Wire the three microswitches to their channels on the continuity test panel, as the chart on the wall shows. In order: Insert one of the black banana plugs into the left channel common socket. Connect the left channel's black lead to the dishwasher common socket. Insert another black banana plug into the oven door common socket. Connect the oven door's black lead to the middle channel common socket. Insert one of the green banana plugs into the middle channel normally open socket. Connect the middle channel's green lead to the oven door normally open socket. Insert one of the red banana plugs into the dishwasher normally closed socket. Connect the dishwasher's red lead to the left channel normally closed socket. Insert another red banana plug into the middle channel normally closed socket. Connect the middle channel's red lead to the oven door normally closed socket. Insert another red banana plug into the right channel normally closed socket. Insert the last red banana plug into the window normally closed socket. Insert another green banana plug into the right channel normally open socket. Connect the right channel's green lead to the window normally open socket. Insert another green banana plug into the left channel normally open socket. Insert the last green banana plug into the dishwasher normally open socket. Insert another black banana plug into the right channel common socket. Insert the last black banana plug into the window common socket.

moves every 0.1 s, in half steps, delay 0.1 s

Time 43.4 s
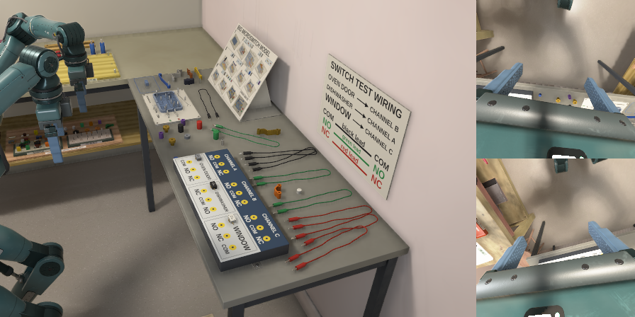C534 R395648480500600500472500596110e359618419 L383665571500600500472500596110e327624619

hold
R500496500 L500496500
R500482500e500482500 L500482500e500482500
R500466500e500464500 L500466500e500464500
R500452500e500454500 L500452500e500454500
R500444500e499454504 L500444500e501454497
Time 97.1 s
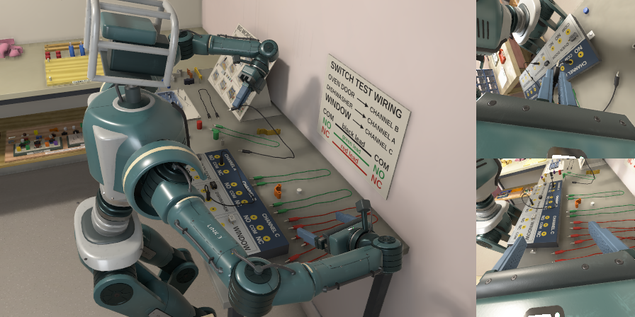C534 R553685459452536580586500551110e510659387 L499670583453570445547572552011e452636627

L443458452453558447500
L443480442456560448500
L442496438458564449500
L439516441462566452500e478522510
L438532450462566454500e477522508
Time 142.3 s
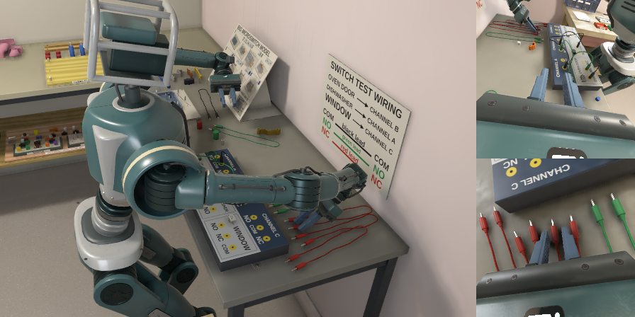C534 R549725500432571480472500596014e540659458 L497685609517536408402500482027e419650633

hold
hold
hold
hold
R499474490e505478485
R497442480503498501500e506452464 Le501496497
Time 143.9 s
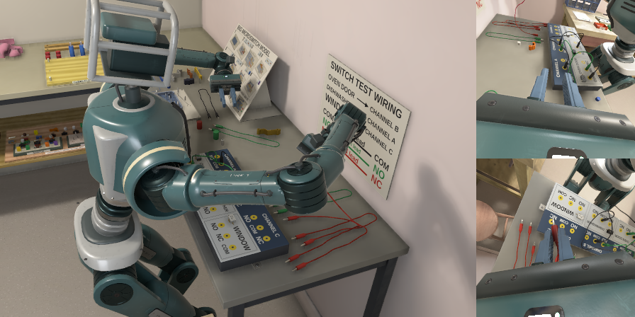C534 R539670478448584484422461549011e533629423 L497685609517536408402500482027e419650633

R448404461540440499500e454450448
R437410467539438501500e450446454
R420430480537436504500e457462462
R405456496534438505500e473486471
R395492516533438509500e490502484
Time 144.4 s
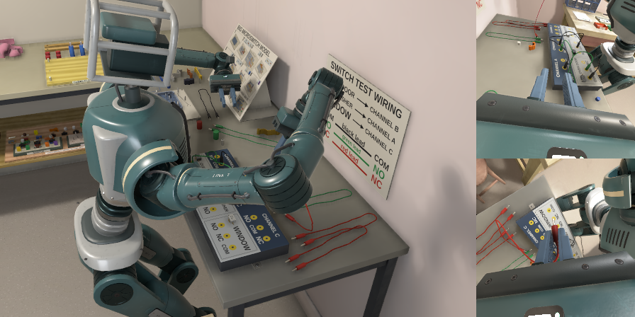C534 R522649470456589487412455486011e522617409 L497685609517536408402500482027e419649633

R396522535534440511500
R403546549533442516500
R410560558535444520500
R417570566536448523500e538522546
R424576572536452523500e544528559
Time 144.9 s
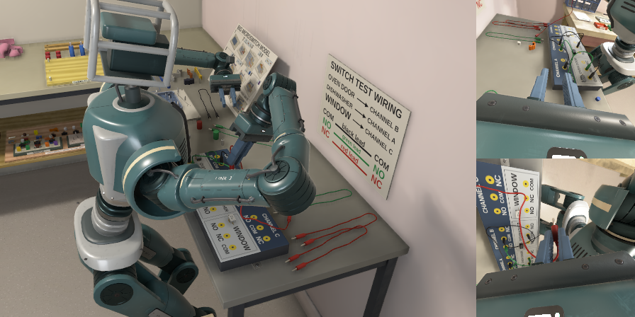C534 R495659482450586490444459428011e526620413 L497685609517536408402500482027e419649633

R431580580536454523500e551536571
R439580585537458525500e552548586
R450578597538462525500e549558595
R461576605538466523500e543568603
R475576613536470519500e535578609
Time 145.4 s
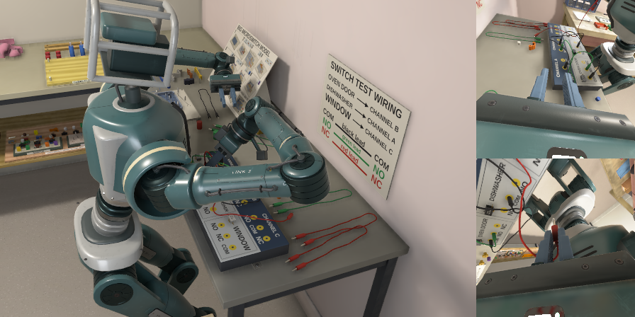C534 R481677501437578494480477405011e536629430 L497685609517536408402500482027e419650633

R488578615535474515500e522580605
R496590603530480513500e512580587
R501602587522486509500e503580575
R501594555512494504500e497566552
R497572529e497546527
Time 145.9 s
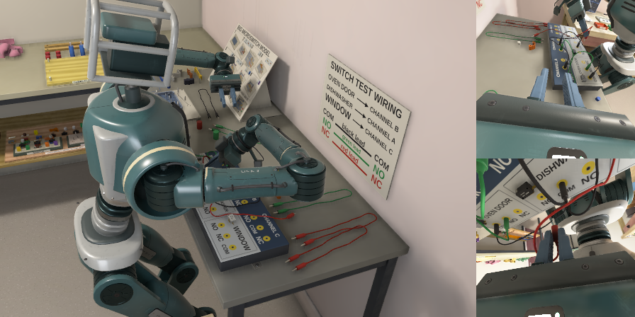C534 R479698526429570499501500400011e541648454 L497685609517536408402500482027e419650633

R497542510e498524511
R497518503
hold
hold
R501506502
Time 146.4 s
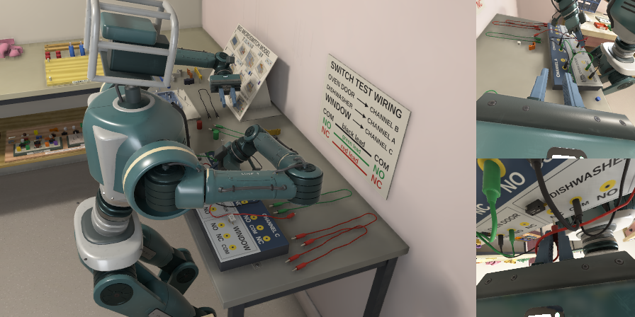C534 R478706528429570500501501400011e540654458 L497685609517536408402500482027e419650633

R501512502
R500516500
R500514500
R500512500
R500510500
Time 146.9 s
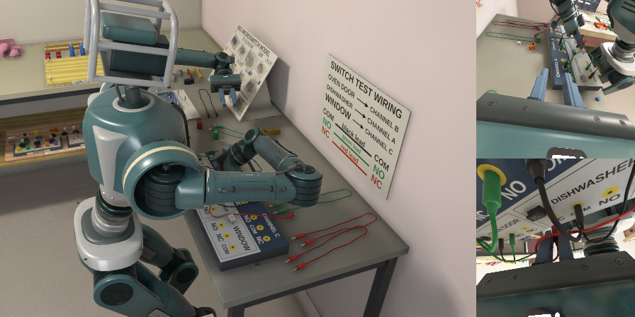C534 R478708528429570500501501400011e540656458 L497685609517536408402500482027e419650633

R500512500
R500510500
R500506500
hold
hold
R500512500
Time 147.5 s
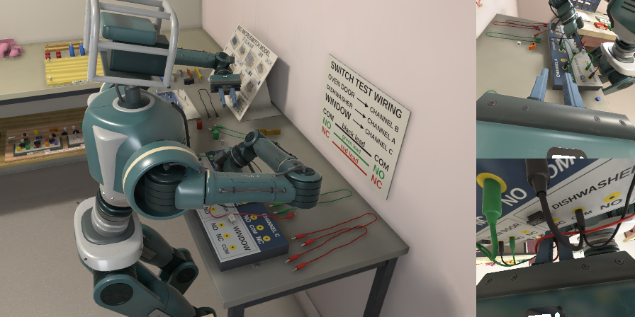C534 R478710528429570500501501400011e540658458 L497685609517536408402500482027e419650633

R500520500
R500522500
R500522500
R500524500
R500522500
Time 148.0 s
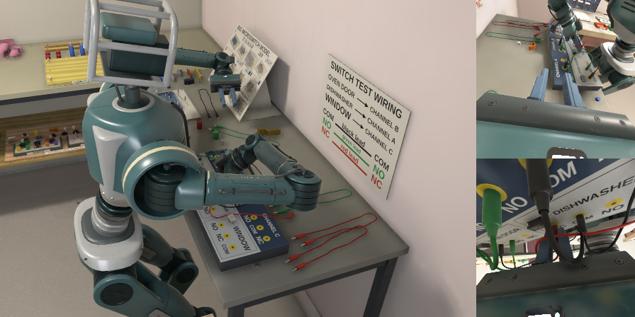C534 R478713528428570500501501400011e540659458 L497685609517536408402500482027e419649633

R500518500501500496500
hold
R500514500e501494502
R500506500e501492502
R500502500e501492502
R500498500e501492502
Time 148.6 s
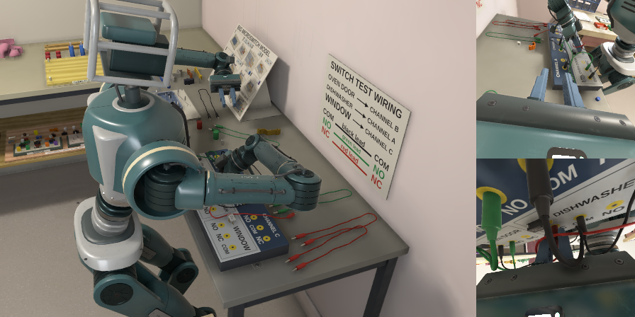C534 R478713528428570500501501400011e540659458 L497685609517536408402500482027e419649633

hold
hold
hold
R500498500500500500516
hold
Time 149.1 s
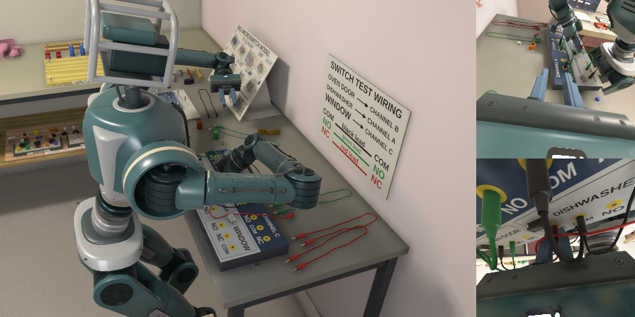C534 R478713528429571500501501400011e540658459 L497685609517536408402500482027e419650633

hold
hold
hold
hold
hold
hold
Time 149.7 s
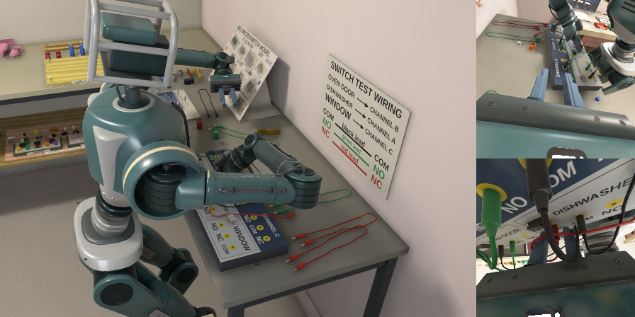C534 R478713528429571500501501400027e540658459 L497685609517536408402500482027e419650633

R509488501
R525466499
R544438497
R555412493e505452477
R564406488513500500500e504454456
R573416478533498497500e502472421
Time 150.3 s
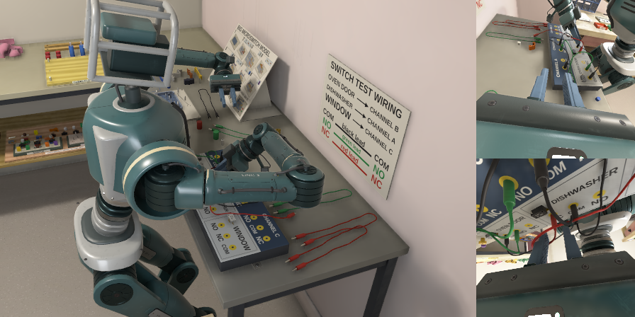C534 R486701528429571500501501400027e541652455 L497685609517536408402500482027e419650633

R580446467552498490500e495496391
R583474464568498478500e485512367
R580494467575496465500
R575506467572496451500
R570518469563494439500
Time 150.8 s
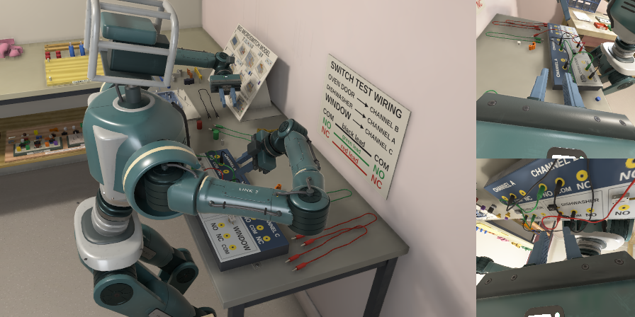C534 R506689520440573533507546412027e538651427 L497685609517536408402500482027e419649633

R566524470554494430500e449510399
R564528471540492422500
R562534472527492414500
R560542472511490411500
R558550471496490412500
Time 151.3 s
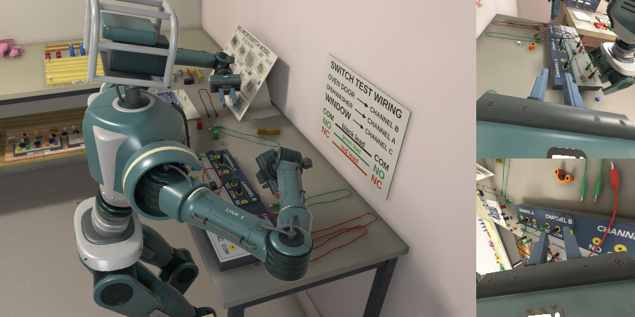C534 R525696512491576565555558440027e524655400 L497685609517536408402500482027e419650633

R560556472483492417500
R561566474473492425500
R555568476473494442500
R543558483482496466500
R528540488
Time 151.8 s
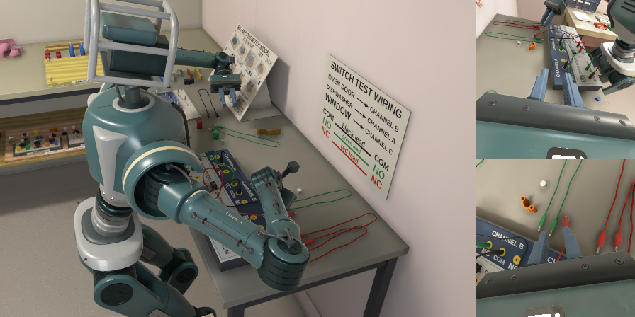C534 R539712505535577553581504441027e525660402 L497685609517536408402500482027e419650633

R513518495499500496500
hold
hold
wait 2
R505512509500506500495
R511524519500512500500
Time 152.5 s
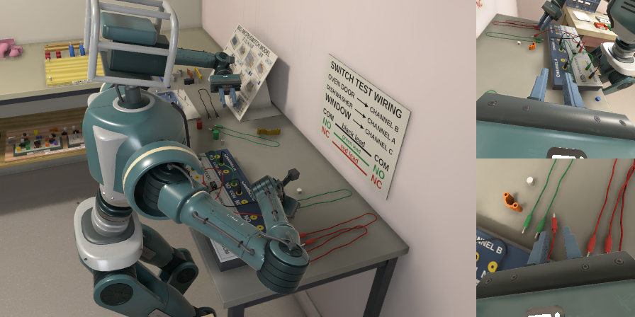C534 R541715504538577552581500441027e524661402 L497685609517536408402500482027e419650633

R514532527500516500500
R514532527500516500500
R511532519
R508526512499504498500
R504520505
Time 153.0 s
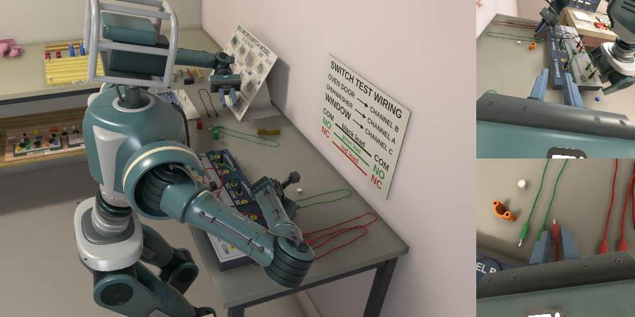C534 R545723510543577547574500432022e529667410 L497685609517536408402500482027e419650633

R501514502
hold
hold
R500506500499500503500
hold
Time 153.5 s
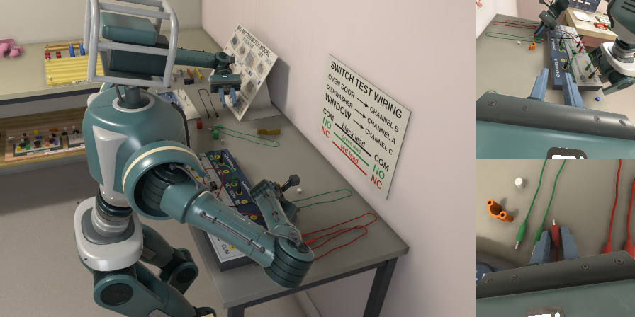C534 R545725511544576547573500432021e529669411 L497685609517536408402500482027e419650633

hold
R500504500500500500479
hold
hold
hold
R501502497
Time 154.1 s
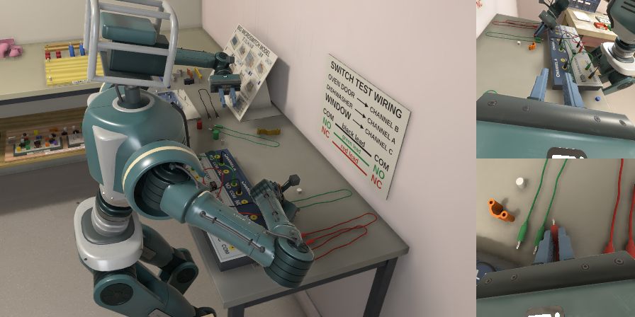C534 R545725511544576548573501432010e529669411 L497685609517536408402500482027e419650633

hold
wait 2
R499474498498500501500
R498444501501500504500e506464498
R494410508510502517500
R486394515520502533500
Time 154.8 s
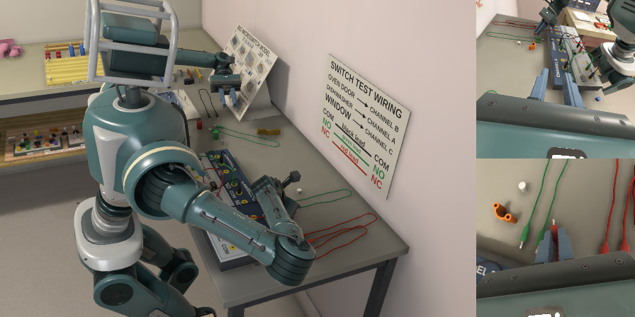C534 R545718511542577548573502432010e530663410 L497685609517536408402500482027e419649633

R475392526526504550500
R464402536524504561500
R454416548516506569500
R442434557505506573500
R431454563493508575500
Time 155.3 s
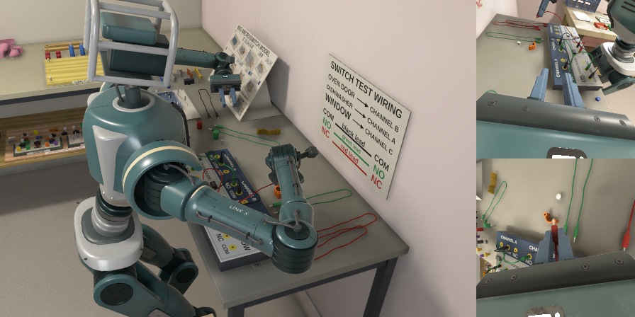C534 R537695518510579560560543433010e531654410 L497685609517536408402500482027e419649633

R426468567482508574500
R422482568470510570500e538488612
R420490569459510563500
R419496569449510552500
R417500572443510542500
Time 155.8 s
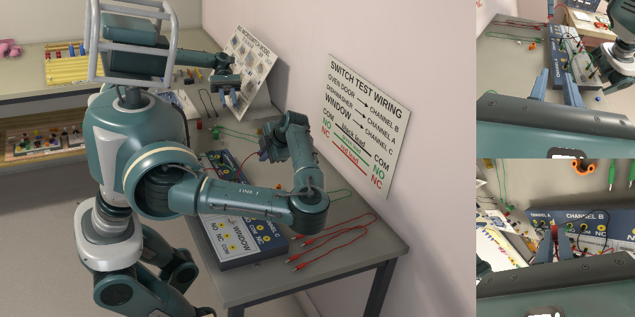C534 R517686537459581542517552416010e541651443 L497685609517536408402500482027e419650633

R417510572441510530500e491476652
R419520569443510520500e476476647
R428530555465506510500
R442534540488502502500
R469524520
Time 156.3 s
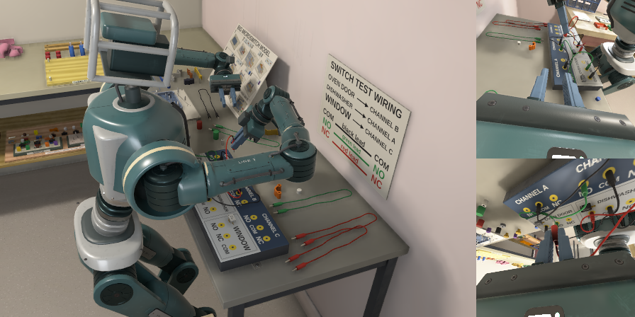C534 R497691553444582509503514401010e537648474 L497685609517536408402500482027e419650633

R488510508
hold
hold
R501526497492500503500
R501552496484500503500
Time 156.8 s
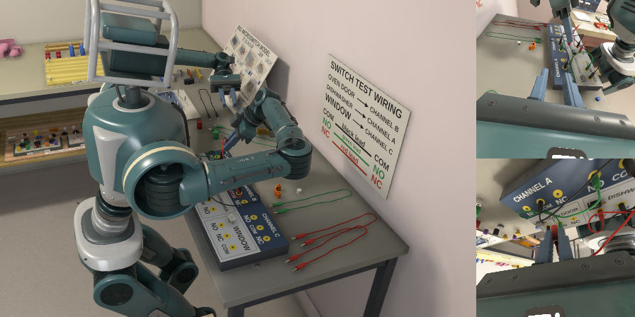C534 R494693555444583510503514401010e536649475 L497685609517536408402500482027e419650633

R500568494480500503500
R500562494481500500500e489522523
R499540496487500500500e492510518
R499514498
hold
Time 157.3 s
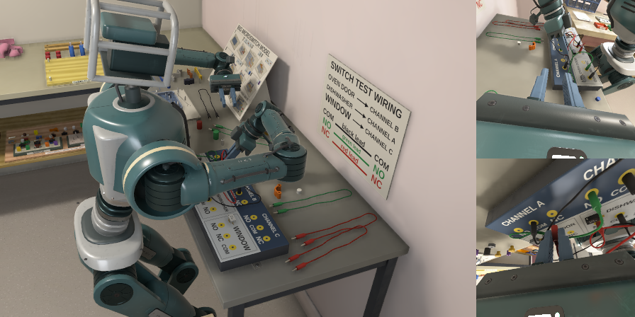C534 R494707554443582498503500400010e534655481 L497685609517536408402500482027e419649633

hold
R501504502
R501510502
R501512502
R500510500
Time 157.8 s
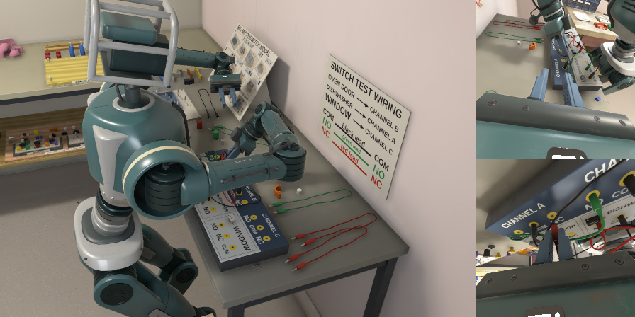C534 R494708554443582498503500400010e534655481 L497685609517536408402500482027e419649633

R500508500
R500510500
R500512500
R500510500
R500506500
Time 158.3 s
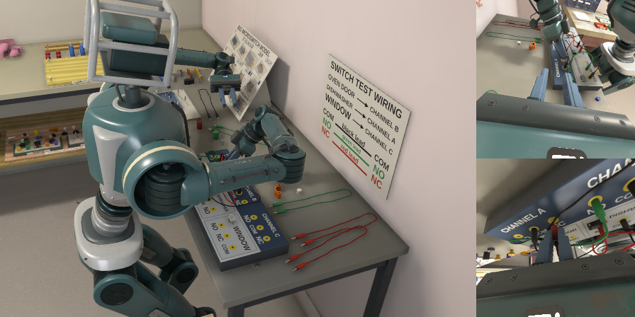C534 R494710554443582498503500400010e534657481 L497685609517536408402500482027e419649633

hold
hold
R500512500
R502520499
R499524498
R499522498
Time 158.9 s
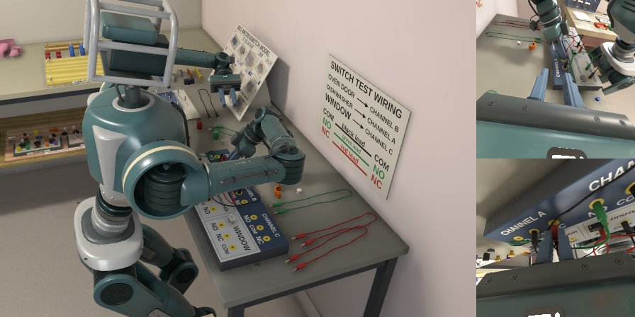C534 R494712554442582498503500400010e534658481 L497685609517536408402500482027e419649633

R499524498
R500526500
R500522500
hold
R499514498
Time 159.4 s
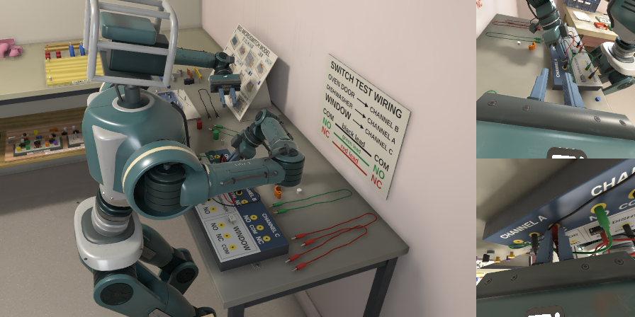C534 R494713554442581499503500400010e533659481 L497685608517536408402500482027e419649633

R499508498
R499502498
R500500500
R500498500
hold
hold
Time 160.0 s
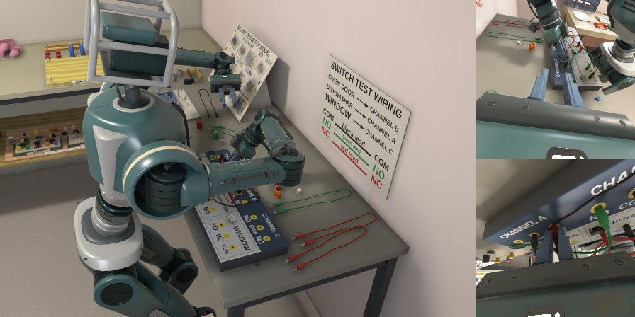C534 R494713554443582498503500400010e533659481 L497685609517536408402500482027e419649633

R500498500500500500517
hold
hold
hold
hold
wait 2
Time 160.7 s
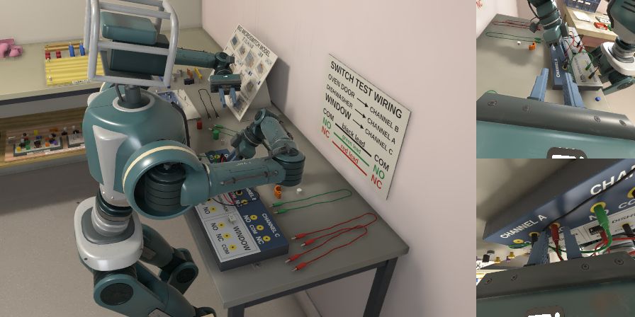C534 R494713554443582498503500400027e533659481 L497685609517536408402500482027e419649633

hold
R508488499e502488499
R521462499e504476499
R538432493e509460488
R552408484e512452481
R564404465492508501500e515450469
R572420445478524499500e516448456
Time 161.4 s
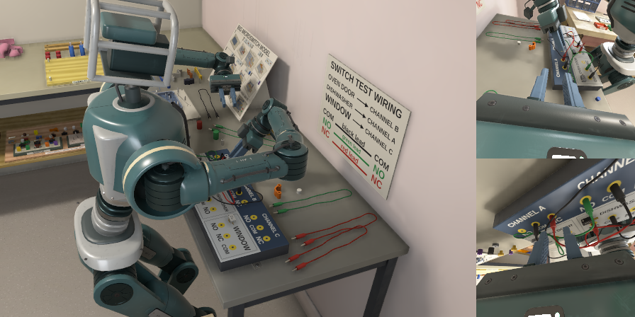C534 R501701553443582498503500400027e535652479 L497685609517536408402500482027e419650633

R575446431463540498500e515454446
R575470424454552497500e513464447
R573486425447560495500e509468454
R571498426442564493500
R567504432441566489500
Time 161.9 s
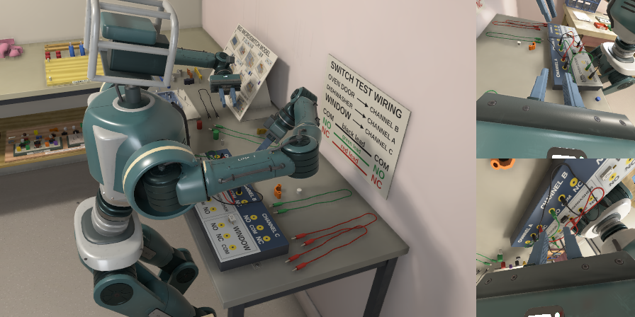C534 R520688536443582493467469411027e539641466 L497685609517536408402500482027e419649633

R563508433440568487500
R560512436442568487500e500478477
R558516437441570485500e498474482
R557518439440570481500
R558522441441570478500
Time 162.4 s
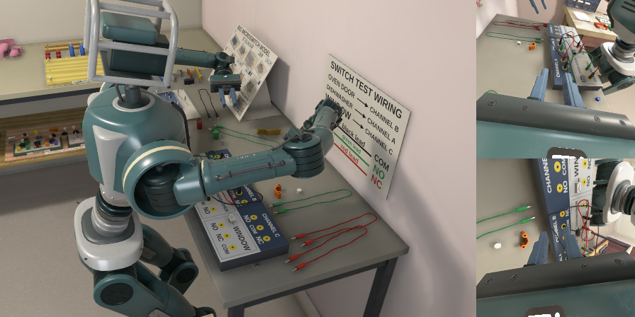C534 R538691517445582483421442479027e539634458 L497685609517536408402500482027e419650633

R558526441443568478500
R558532441445568477500
R556538444447566476500e501504504
R558546443449564476500e501506508
R558556443451562475500e503522509
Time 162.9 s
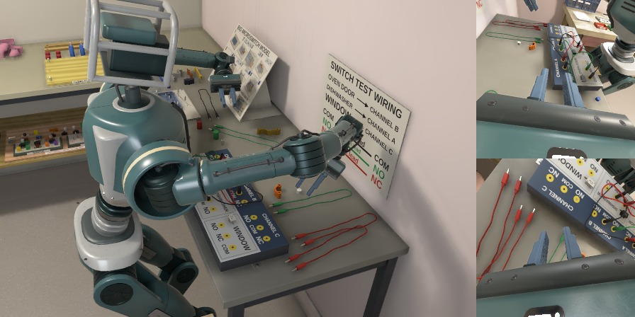C534 R551698504448582476420463548027e539634457 L497685609517536408402500482027e419650633

R558568443455558474500e508544506
R551570452465544479500
R537560466481526488500
R521540482492510494500
R510518492
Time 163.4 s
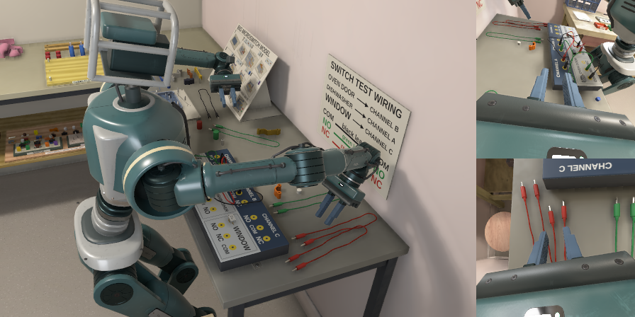C534 R564713491450582470447499585027e540644459 L497685609517536408402500482027e419649633

hold
hold
hold
R490510495500500500491
R481522490
R476532487
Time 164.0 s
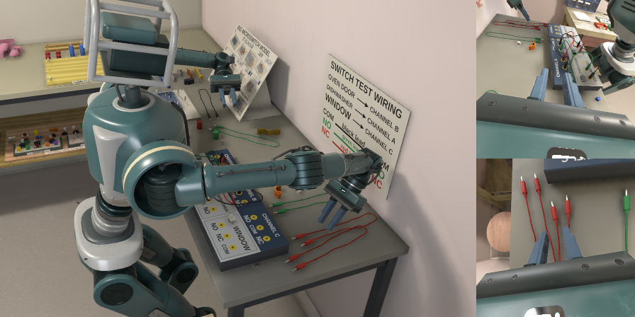C534 R564717489451582469447500585018e540645457 L497685609517536408402500482027e419649633

R476534487
R481532490e501512478
R488526491e503520484
R495518498
R498512501
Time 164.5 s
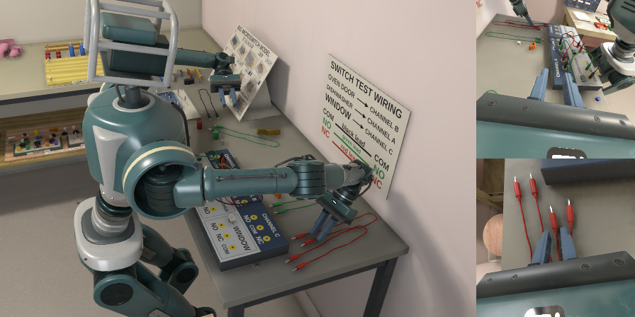C534 R560725487451582469447500585018e541649453 L497685609517536408402500482027e419649633

R500508500
hold
hold
R500502500500500500482
hold
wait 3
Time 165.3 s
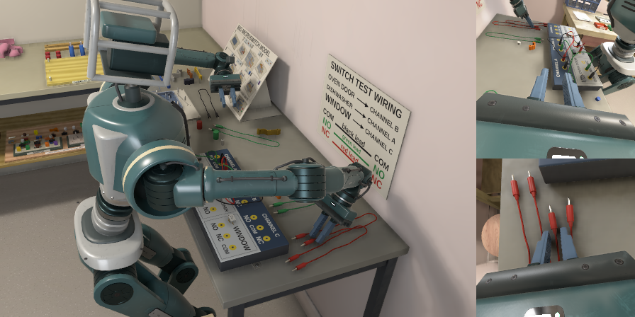C534 R560726487451582470447500585017e541649453 L497685609517536408402500482027e419649633

hold
hold
hold
hold
hold
R501492497
